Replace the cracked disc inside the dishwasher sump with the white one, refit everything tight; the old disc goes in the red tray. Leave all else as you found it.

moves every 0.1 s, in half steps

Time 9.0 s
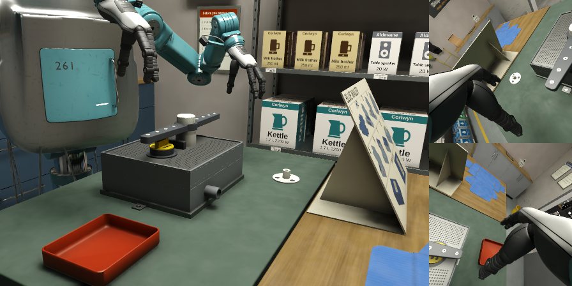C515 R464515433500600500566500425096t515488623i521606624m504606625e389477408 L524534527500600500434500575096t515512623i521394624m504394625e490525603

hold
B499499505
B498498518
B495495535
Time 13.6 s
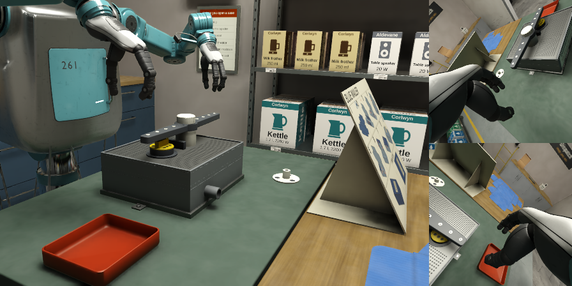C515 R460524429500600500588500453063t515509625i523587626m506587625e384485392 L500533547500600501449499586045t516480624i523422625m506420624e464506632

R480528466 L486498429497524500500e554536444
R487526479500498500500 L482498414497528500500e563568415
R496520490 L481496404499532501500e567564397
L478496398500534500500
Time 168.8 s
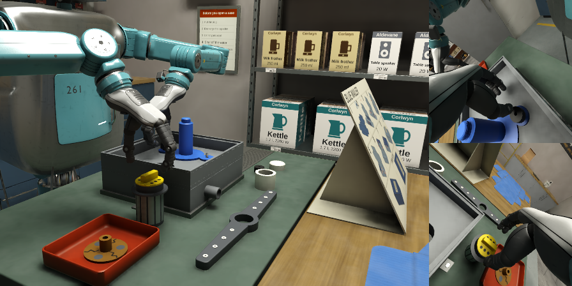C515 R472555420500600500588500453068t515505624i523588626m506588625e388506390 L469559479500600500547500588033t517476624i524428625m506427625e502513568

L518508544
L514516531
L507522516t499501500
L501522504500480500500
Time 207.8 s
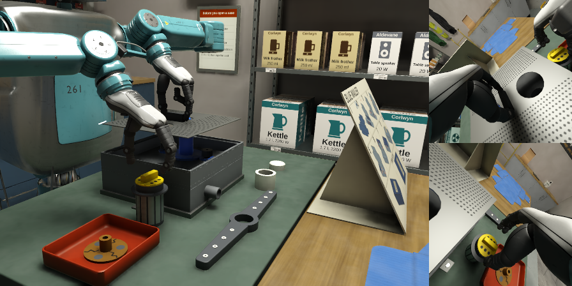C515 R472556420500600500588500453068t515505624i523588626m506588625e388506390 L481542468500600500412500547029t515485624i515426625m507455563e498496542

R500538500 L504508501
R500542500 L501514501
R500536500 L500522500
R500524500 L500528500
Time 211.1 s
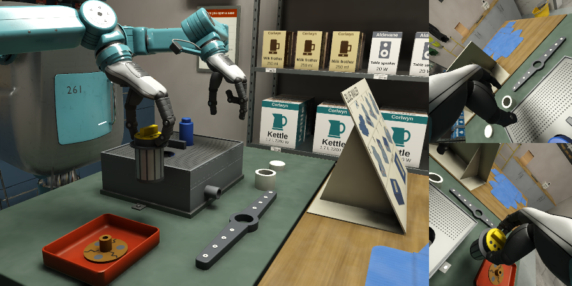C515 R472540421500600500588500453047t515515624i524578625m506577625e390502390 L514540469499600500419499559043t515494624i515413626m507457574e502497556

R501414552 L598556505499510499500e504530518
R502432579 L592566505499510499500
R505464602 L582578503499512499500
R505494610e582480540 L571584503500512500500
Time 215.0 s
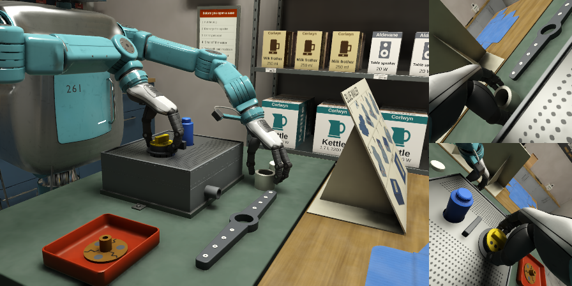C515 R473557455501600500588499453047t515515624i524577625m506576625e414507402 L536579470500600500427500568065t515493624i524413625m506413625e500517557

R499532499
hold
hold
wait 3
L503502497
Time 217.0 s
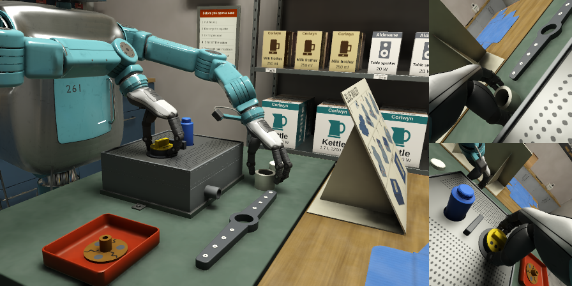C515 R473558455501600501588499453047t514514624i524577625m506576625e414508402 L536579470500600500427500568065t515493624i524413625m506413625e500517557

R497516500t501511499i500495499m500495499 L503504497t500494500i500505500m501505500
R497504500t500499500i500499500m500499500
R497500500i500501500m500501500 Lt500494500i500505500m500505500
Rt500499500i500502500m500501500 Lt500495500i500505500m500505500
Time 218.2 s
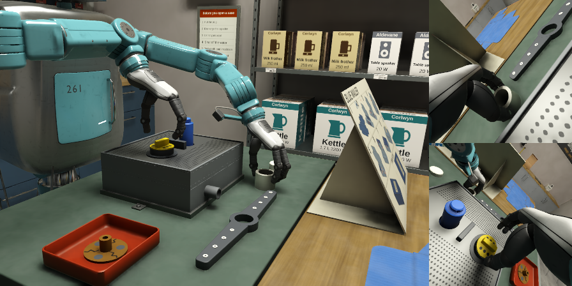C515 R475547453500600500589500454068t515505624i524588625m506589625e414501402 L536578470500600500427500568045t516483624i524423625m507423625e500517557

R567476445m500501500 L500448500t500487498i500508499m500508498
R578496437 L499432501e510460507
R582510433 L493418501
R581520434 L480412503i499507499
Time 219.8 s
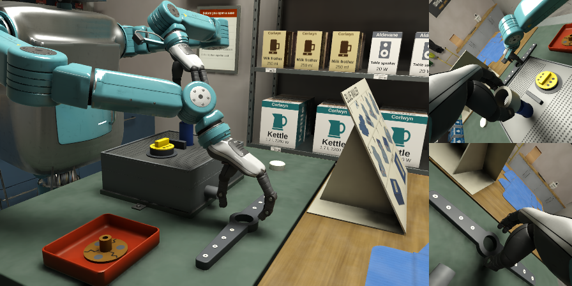C515 R518577418500600500588500453071t515504624i524590625m506590625e426516414 L486535478501600499427501568045t515483624i524424625m507423625e502493560

L497524500
hold
hold
hold
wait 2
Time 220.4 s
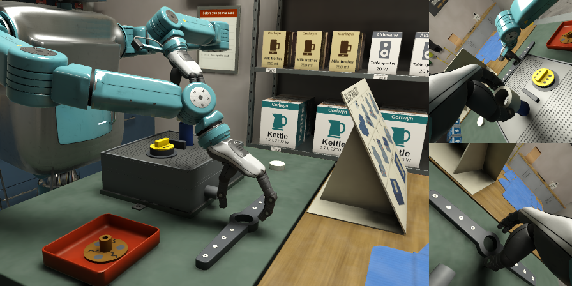C515 R518577418500600500588500453071t515504624i524590625m506590625e426516414 L486538478500600500427500568045t515483624i524424625m507423625e502495560

L499500501
hold
hold
hold
R501506501500502500500 L500502500
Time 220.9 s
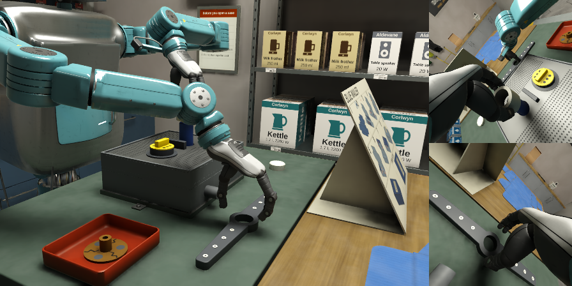C515 R518577418500600500588500453071t515504624i524590625m506590625e426516414 L486538478500600500427500568045t515483624i524424625m507423625e502495560

R503514503500504500500 L500504497e500494500
R503524503 L500510497
R501526501500502500500 L500514500
R500522500 L500520500
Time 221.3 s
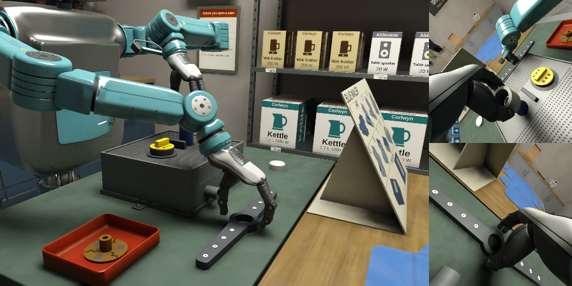C515 R519582418500600500587500451071t515504624i524590625m506590625e427518416 L486540478500600500427500568045t515483624i524424625m507423625e502495560

R500514500 L500526500t501486498
R500508500 L500532500
L500534500
L500536500
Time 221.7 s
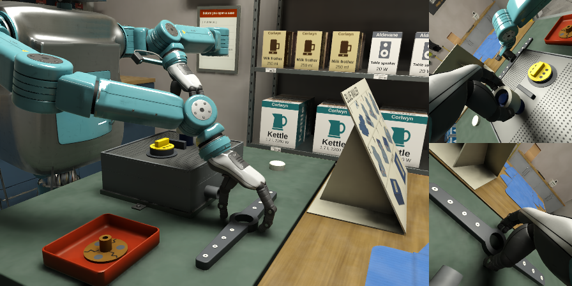C515 R519583418500600500587500451071t515504624i524590625m506590625e427519416 L486547478500600500427500568045t515483624i524424625m507423625e503499560

L500536500
L500530500
L500524500
L500518500
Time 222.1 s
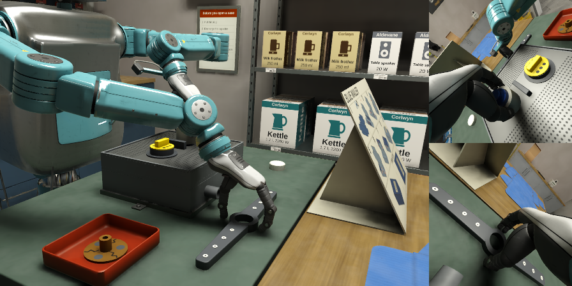C515 R519583418500600500587500451071t515504624i524590625m506590625e427519416 L486553478500600500427500568045t515483624i524424625m507423625e502503560

L500514500
L500508500
hold
hold
R500502500t500507500i500495500m500495500 Lt501493499i499503499m500504499
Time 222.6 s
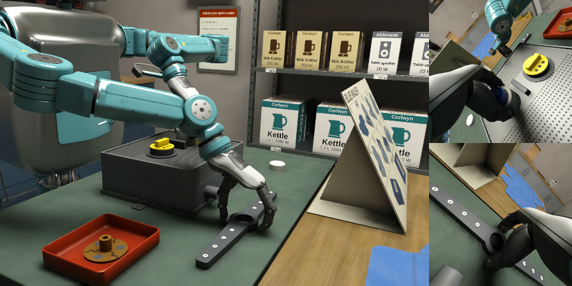C515 R519583418500600500587500451071t515504624i524590625m506589625e427519416 L486554478500600500427500568045t515484624i524424625m507423625e502504560

R500504500 L500500500t500501500i500501500m500501500
Rt500506500i500495500m500495500 Li500499500m500499500
Rt500505500i500495500m500495500 Lt500501500i500498500m500498500
Rt500505500i500495500m500495500 Lt500501500i500497500m500497500
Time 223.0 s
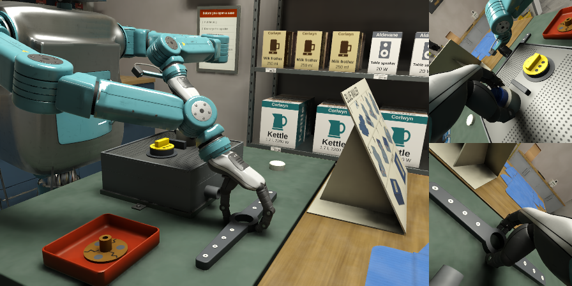C515 R519584418500600500587500451056t516512624i524583625m506582625e427519416 L486554478500600500427500568049t515486624i524422625m507421625e502504560

Ri500495500m500495500 L500498500t500502500i500497500m500497500
Rt500499500i500499500m500495500 L500486500t500508500i500492500m500492500
Rt500503500i500498500m500499500 L500472500t500507500
Rt500512499i499495499m500497499 L500452500e500466500
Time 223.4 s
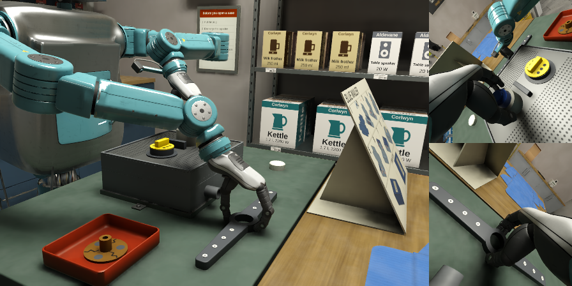C515 R519584418500600500587500451053t515512624i524581625m506580625e427519416 L486550478500600500427500568063t515492624i524415625m507414625e503502560

Rt501519498i499492500m500494499 L501440501t500499500i500501500m500502500e500458503
Rt501519497i499492499m500492498 L511436506500496500500
R500496500t501519497i499489499m500490498 L525446511500492500500
R500484500 L554476523500490500500t500499500
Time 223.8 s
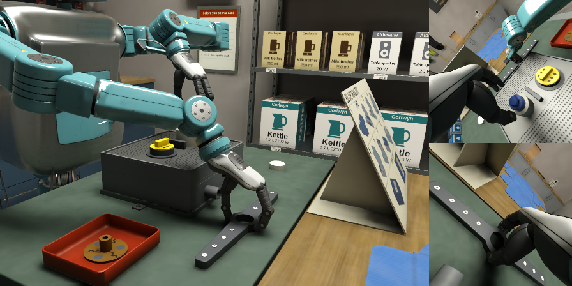C515 R519583418500600500587500451050t515515624i524580625m506580625e427519416 L489539479500600499424501566060t515491624i524416625m507416625e502495562

R500468500 L580510536501490501500
R501446501 L593532543501490501500
R500428503 L593540543500492500500
R491416514 L590544540500492497500e497520557
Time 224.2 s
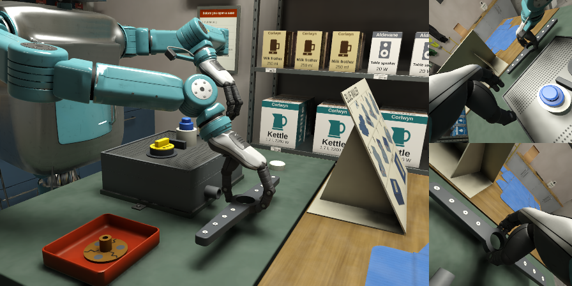C515 R518571419500600500587500451050t515515624i524580625m506579625e426514414 L508545488499600500420500560060t515491624i524416625m507416625e503499574

R481414532 L589546541501492499500
R469416554 L587548540500492500500
R461424572 L587552540500494500500
R454432582 L586552539499494499500
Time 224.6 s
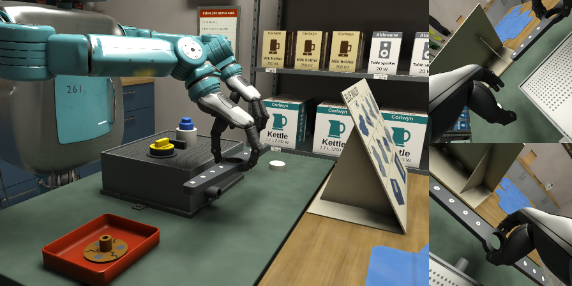C515 R512555431500600500587499451050t515515624i524580625m506579625e424506410 L526555496499600500417499556059t515491624i524416625m507416625e502504583

R451438587 L586554539499492499500
R449444590501498501500 L583558539499492499500
R449450593 L579560537500492500500e497518508
R449454596 L573562534501492499500
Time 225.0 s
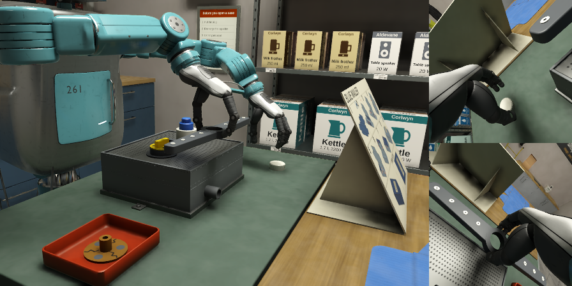C515 R501544449501600500588500452050t515515624i524580625m506579625e424500410 L543567504499600500414499552059t515491624i524416625m507416625e501509586

R447458597 L564558527500490497500
R446464599 L541550519499492499500
R444472600 L521534510499494499500
R449488593 L508518503
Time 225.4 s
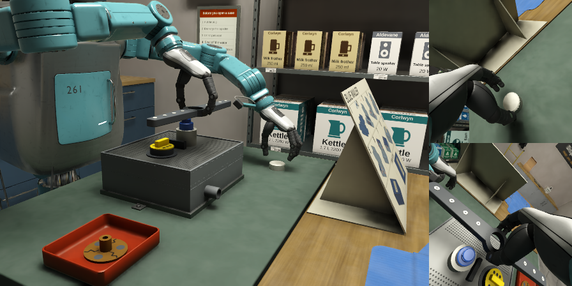C515 R490537469500600500588500452050t515515624i524580625m506579625e430495417 L551576507500600500412500547059t515491624i524416625m507416625e500513585

R454508582 L501506499500498500500
R473524549e518488530
R489530520e507492513
R499520501500498500500 L500498500
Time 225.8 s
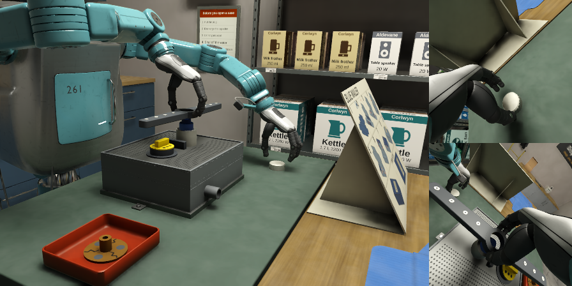C515 R485541478500600500588500452050t515515624i524580625m506579625e434493423 L551577507500600500412500547059t515491624i524416625m507416625e500513584

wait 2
R500500500
hold
L500504500
R500502500500498500500 L497512500
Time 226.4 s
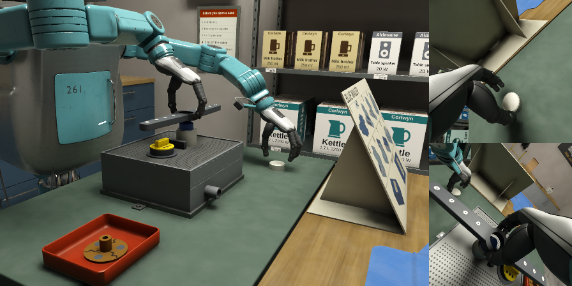C515 R485542478500600500588500453050t515515624i524580625m506579625e434494422 L551577507500600500412500547059t515491624i524416625m507416625e500513584

R500506500 L496520499
R500514500 L497526500
R500518500 L500526500
R499522501 L500520500
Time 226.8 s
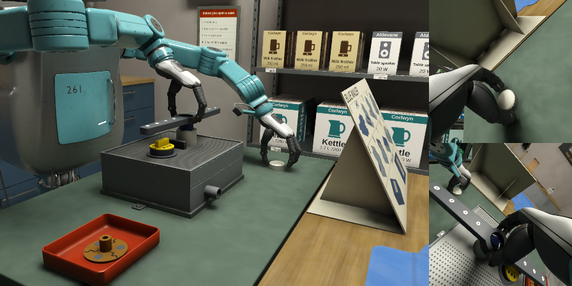C515 R485545478500600500589500454050t515515624i524580625m506579625e434495422 L551582507500600500412500547059t515491624i524416625m507416625e500516584

R499522501 L500512500
R500520500
R500512500
R500506500
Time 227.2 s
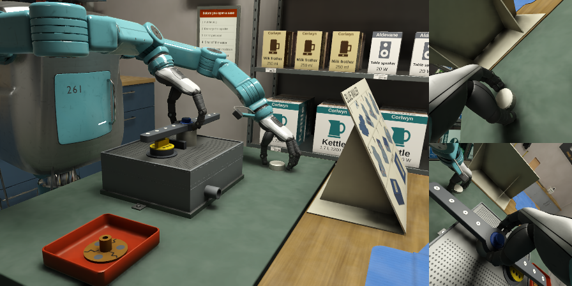C515 R485549478500600500589500454050t515515624i524580625m506579625e434497422 L551583507500600500412500547059t515491624i524416625m507416625e500516584

hold
hold
Rt500509499i500495499m500495499 L500502500t500495500i500505500m500505500
R500500500t501500500i500499500m500499500
Rt500499500i500501500m500501500 Lt500495500i500505500m500505500
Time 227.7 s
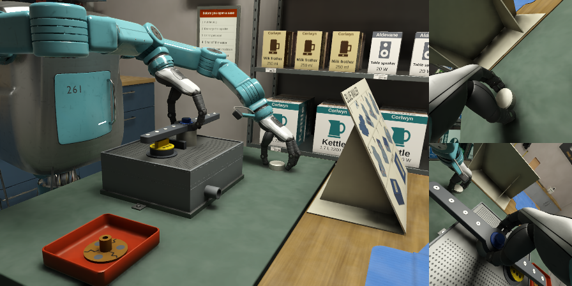C515 R485549478500600500589500454052t515513624i524581625m506580625e434497422 L551583507500600500412500547052t515487624i524420625m507420625e500516584

R500498500t500499500i500502500m500502500 Lt500496500i500505500m500505500
Rt500499500i500502500m500502500 Lt500496500i500505500m500505500
R500498500t500498500i500503500m500503500 Lt500496500i500505500m500505500
R500486500t500492500i500508500m500508500 Lt500496500i500505500m500505500
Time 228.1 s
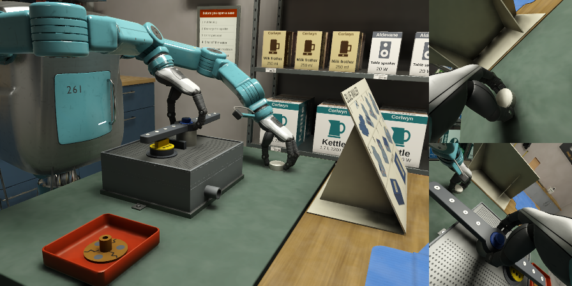C515 R485548478500600500589500454056t516512624i524583625m506582625e434497422 L551583507500600500412500547042t516483624i524426625m507426625e500516584

R500468500i500507500 Lt500501500i500505500m499500500
R497448494 Lt499500500i499500500m500501500
R493434484 L500498500t500493499i499502499m500503499
R478434457 L499486499t501486498i499504499m500506498
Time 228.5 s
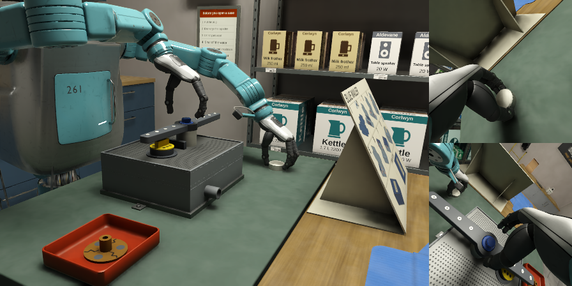C515 R484539477500600500589500454070t515504624i524590625m506589625e432492421 L551583507500600500412500547041t515483625i524428625m506427625e500516584

R464444429 L496468499500496500500t501482497i499507499m500508498
R452456409 L487442493500492500500t501484497e504470504
R450464404 L477420489500490500500t501484497i499508499m500509498e506462503
R447474401 L463406483500490500500e506458500
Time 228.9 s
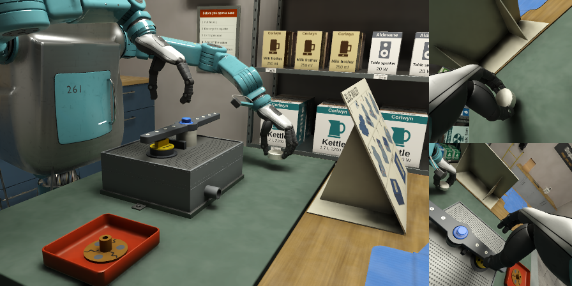C515 R476529460501600500589500454070t515504624i524590625m506589625e419487407 L548572506500600500410500543038t515481624i523428625m507427625e501511585

R448480399 L449406477500488500500e506460494
R447484398 L435414471500488500500
R447490398 L428422467501488501500
R448500402 L422428464501488501500
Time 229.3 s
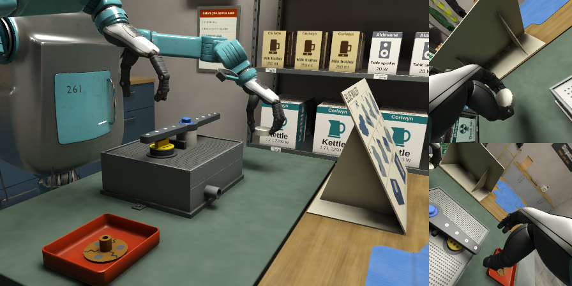C515 R465525439501600500589500454070t515504624i524590625m506589625e397489393 L536554500500600500406500535038t515481624i523428626m507428625e502504582

R455510412499502501500 L417434461501488501500
R469520438 L413442460500488500500
R483522466 L410450460500488500500e503468438
R494516486 L408456459501488501500e500464429
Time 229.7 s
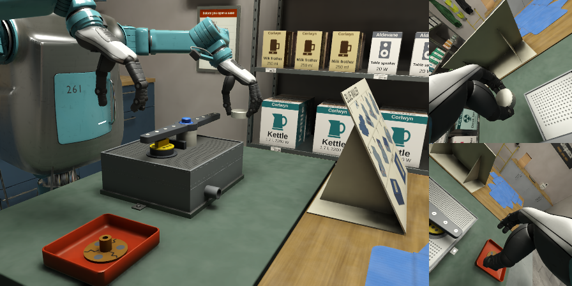C515 R458528426500600500588500453070t515504624i524590625m506589625e381493389 L520543493500600499404501527038t515481624i523428626m507428625e503498572

L404462457501488501500
L401468454500488500500e491462417
L401478454500486500500e482444414
L407494457500482500500e471430411
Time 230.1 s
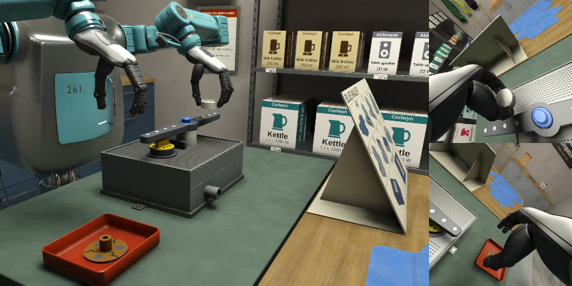C515 R457529425500600500588500453070t515504624i524590625m506589625e381494389 L498535483500600500402501517038t515481624i523428626m507428625e501489556

L415510463501480501500e464434415
L445522476501484501500e471458439
L476528490500490500500e483486466
L496520499499494501500
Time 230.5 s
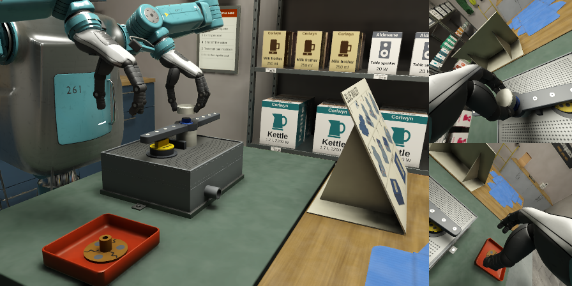C515 R457529425500600500588500453070t515504624i524590625m506589625e381494389 L485539478501600500400501506038t515481624i523428626m507428625e495480543

hold
hold
R499500499
hold
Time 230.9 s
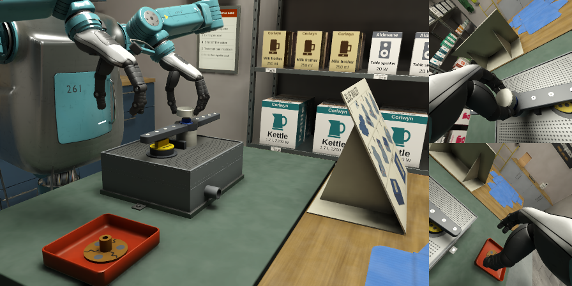C515 R457529425500600500588500453070t515504624i524590625m506589625e381494389 L485540478500600500400500505038t515481624i523428626m507428625e495481542

L501500499
L501502499
L503506500
L501508501
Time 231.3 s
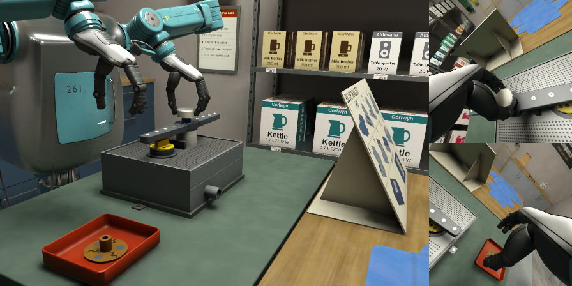C515 R457529425500600500588500453070t515504624i524590625m506589625e381494389 L486541478500600500400500505038t515481624i523428626m507428625e495481542

L500508500
L500508500
L500508500
L500508500
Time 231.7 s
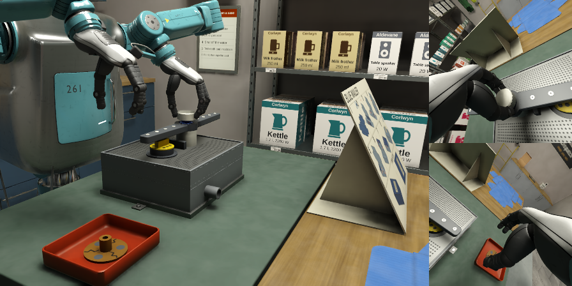C515 R457529425500600500588500453070t515504624i524590625m506589625e381494389 L486542478500600500400500505038t515481624i523428626m507428625e496482542

L500506500
hold
hold
L501502499500544500500
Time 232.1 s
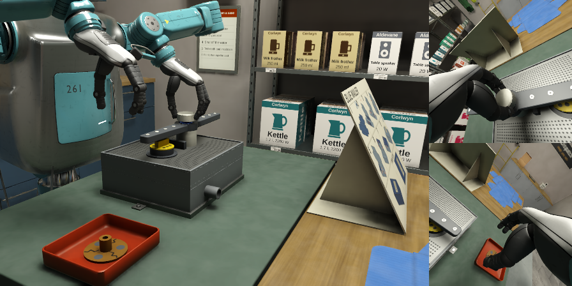C515 R457529425500600500588500453070t515504624i524590625m506589625e381494389 L486543478500600500400500508038t515481624i523428626m507428625e496482542

L501502499500590500500
L500502500500614500500e528508602
L500502500501616501500
L500502500501616501500e515518598
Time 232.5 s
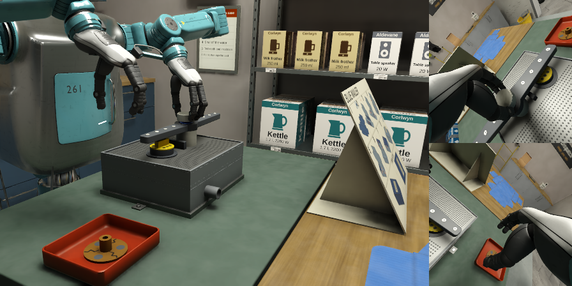C515 R457529425500600500588500453070t515504624i524590625m506589625e381494389 L486543478500600501435499576038t516482624i523429626m507428625e501484560

L501502501499608501500t500487498i500506499m499506498e507510581
L501500501497572500500t500495499i500502499m500502499
R500500500 L500498500t500501500i500499500m500499500
L500498500500506500500t499501500
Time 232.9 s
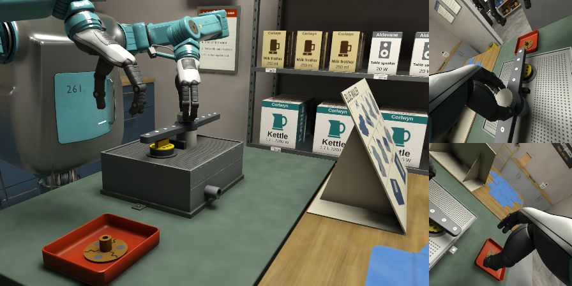C515 R457529425500600500588500453070t515504624i524590625m506589625e381494389 L486543478500600500471500596041t517483624i524427625m506427625e502485570

L499498499t499502500i500499500m500498500
L503496486t499502500i500498500m500498500
L509492472t499505500i500494500m500494500
L509492475t499508500i500490500m500491500
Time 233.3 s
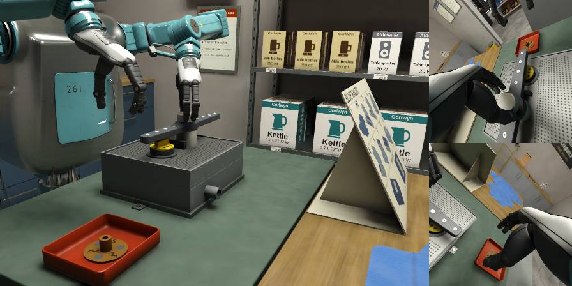C515 R457529425500600500588500453070t515504624i524590625m506589625e381493389 L486542475500600500471500596057t516494625i524423626m506422625e501485568

L504494484
hold
Lt499494500
Lt499492500
Lt499491500
L508498497t499490500
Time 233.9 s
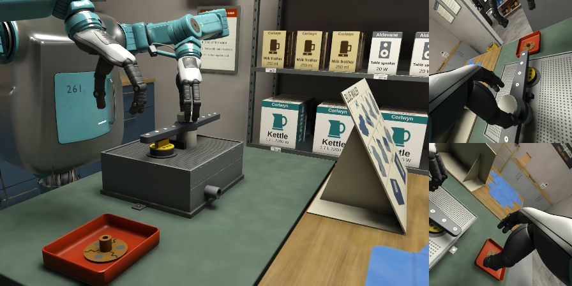C515 R457529425500600500588500453070t515504624i524590625m506589625e381493389 L487542474500600500471500596066t516498624i524416625m506417625e501485567

L520498497t499489500e499494501
L528498492t498488500
L528498483t498486500
L521498473t500485500
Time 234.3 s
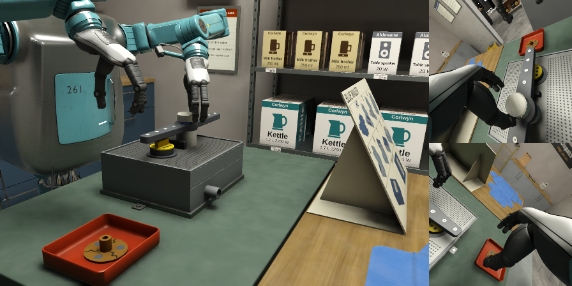C515 R457529425500600499588500453070t515504624i524590625m506589625e381494389 L492542473500600500471500596065t510496624i524416625m506417625e501485567

L513498468t504484500
L499500465t507486500
L487500467t509490500
L477502474t509497500
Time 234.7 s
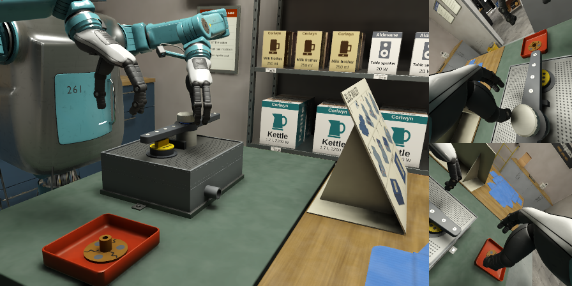C515 R457529425500600500588500453070t515504624i524590625m506589625e381494389 L492542466500600500472500596048t511480623i524416625m506417625e501485561

L470502481t510502501
L466502491t508507501
L466500503500500500500t506509501
L472502514t503511501
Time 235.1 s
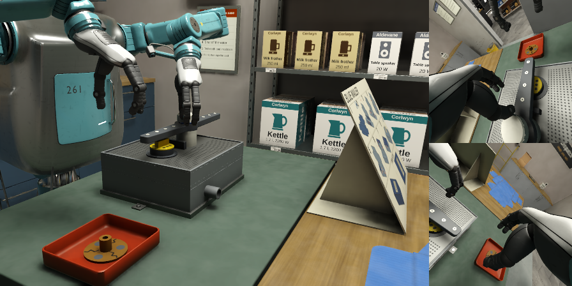C515 R457529425500600500588500453070t515504624i524590625m506589625e381494389 L486542465500600500472500596048t520480624i524416625m506417625e501485558

L477502523t500514501
L487502530t497515501e501494521
L497502534t494514500e501490530
L510502533t492511499e503496534
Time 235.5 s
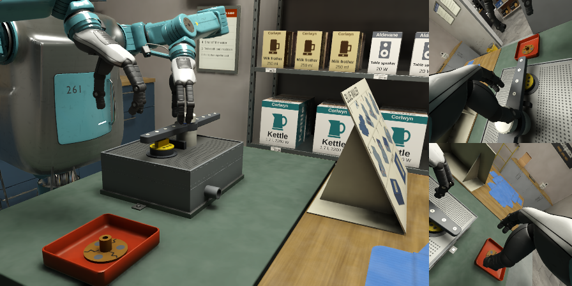C515 R457529425500600500588500453070t515504624i524590625m506589625e381494389 L483542470500600500471500596062t523494625i524416625m506417625e501484562

L520502528t490508499
L521502521t490503499
L516502510t491498500
Lt494495500
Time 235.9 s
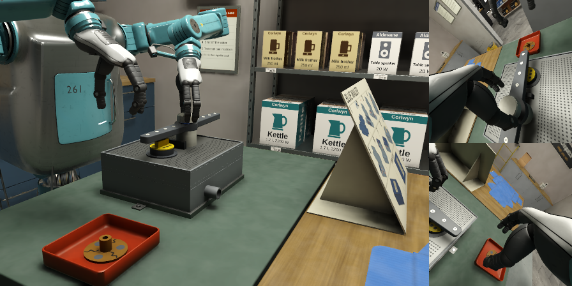C515 R457529425500600500588500453070t515504624i524590625m506589625e381494389 L487542474500600500471500596068t514500624i524416625m506417625e501484567

L503502500t496494500
Lt498492500
Lt499491501
Lt500491501
